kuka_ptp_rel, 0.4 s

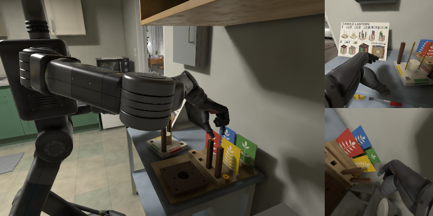R joints 79 57 -89 106 38 -75 46, 519 -336 218, 2 -41 -91, 100 5 0, 19, tips 15 23 124, 15 71 126, 6 44 74, -10 40 66, -21 39 60. L joints -30 19 -10 130 -4 -31 61, 339 154 111, 46 -52 -71, -88 -39 -29, 96, tips 15 12 123, 21 -106 124, 4 -106 125, -13 -107 122, -28 -104 102. Torso joints 396. Base. Camera 94 -794 540, 38 86 -35, 91 -42 -2

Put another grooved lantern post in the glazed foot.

R: PTP_REL {A1 -1.68, A2 -1.54, A3 -0.06, A4 -3.91, A5 -1.00, A6 -0.77, A7 2.93}
